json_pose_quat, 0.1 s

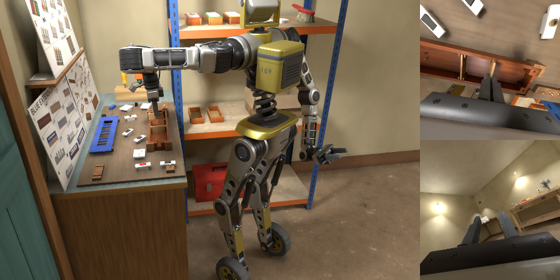R -293 -202 780, -84 22 49, 12 97 -22, 40. L 382 272 921, -5 -6 -100, 80 -61 0, 3. Base. Camera -741 1078 1504, 62 -63 -47, -72 -70 -1
{"right": {"position": [-0.293, -0.202, 0.780], "rotation": [0.864, -0.128, -0.488, 0.003], "gripper": 0.040}, "left": {"position": [0.382, 0.272, 0.921], "rotation": [0.015, 0.895, 0.444, -0.033], "gripper": 0.003}, "base": [0.000, 0.000, 0.000]}

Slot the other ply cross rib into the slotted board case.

{"right": {"position": [-0.292, -0.202, 0.780]}, "left": {"position": [0.383, 0.274, 0.917], "rotation": [0.016, 0.896, 0.444, -0.029], "gripper": 0.000}}
